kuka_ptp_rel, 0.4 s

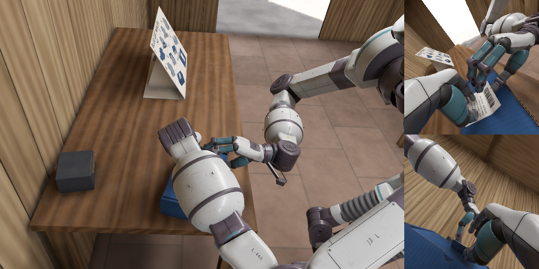R joints 63 39 -79 131 -57 -76 85, 609 7 906, 88 12 -47, 46 7 88, 40, tips 21 26 154, 30 86 155, 6 86 154. L joints 93 37 -67 100 92 -70 -39, 679 8 880, 0 0 -100, 7 100 0, 22, tips 22 -37 153, 30 -79 154, 6 -80 154. Torso joints 406. Base. Camera 633 734 1673, 1 -74 -67, -99 -8 7

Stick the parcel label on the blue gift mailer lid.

R: PTP_REL {A1 0.01, A2 -0.10, A3 -1.10, A4 0.85, A5 -0.65, A6 -1.19, A7 -0.39}
R: GRIP(33.4)
R: SET_thumb({thumb_x 0.4, thumb_y 1.0, thumb_z 0.2})
L: PTP_REL {A1 0.74, A2 0.19, A3 -0.96, A4 -0.14, A5 0.59, A6 0.61, A7 -0.13}
L: GRIP(31.9)
L: SET_thumb({thumb_x 0.1, thumb_y 1.1, thumb_z 0.0})
L: SET_index({index_x -1.0, index_y -1.0, index_z 0.0})
L: SET_middle({middle_x -0.8, middle_y -1.1, middle_z 0.1})
